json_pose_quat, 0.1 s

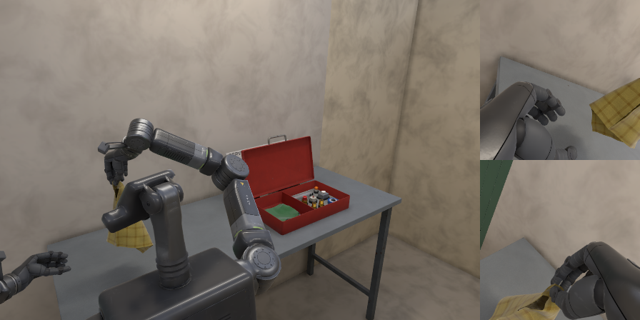R 529 -11 366, 14 8 -99, 95 28 16, 0, tips 17 43 122, 21 57 125, 4 57 125, -13 53 122, -27 55 109. L 487 180 161, -1 -95 -30, -100 1 -1, 45, tips 15 -17 124, 21 -77 125, 4 -77 125, -12 -78 122, -27 -79 109. Base. Camera -495 198 782, 78 -53 -34, -57 -82 -1
{"right": {"position": [0.529, -0.011, 0.366], "rotation": [0.033, 0.596, 0.798, 0.077], "gripper": 0.000, "thumb": [0.017, 0.043, 0.122], "index": [0.021, 0.057, 0.125], "middle": [0.004, 0.057, 0.125], "ring": [-0.013, 0.053, 0.122], "little": [-0.027, 0.055, 0.109]}, "left": {"position": [0.487, 0.180, 0.161], "rotation": [0.418, 0.566, -0.575, 0.418], "gripper": 0.045, "thumb": [0.015, -0.017, 0.124], "index": [0.021, -0.077, 0.125], "middle": [0.004, -0.077, 0.125], "ring": [-0.012, -0.078, 0.122], "little": [-0.027, -0.079, 0.109]}, "base": [0.000, 0.000, 0.000]}

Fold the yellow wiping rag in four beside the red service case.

{"right": {"position": [0.519, -0.014, 0.376], "rotation": [0.032, 0.590, 0.803, 0.081], "thumb": [0.017, 0.056, 0.116], "index": [0.021, 0.048, 0.121], "middle": [0.004, 0.053, 0.122], "ring": [-0.013, 0.054, 0.122], "little": [-0.027, 0.056, 0.109]}, "left": {"position": [0.488, 0.180, 0.160], "rotation": [0.429, 0.564, -0.561, 0.427], "index": [0.021, -0.076, 0.125], "middle": [0.004, -0.076, 0.125], "ring": [-0.012, -0.077, 0.122]}}
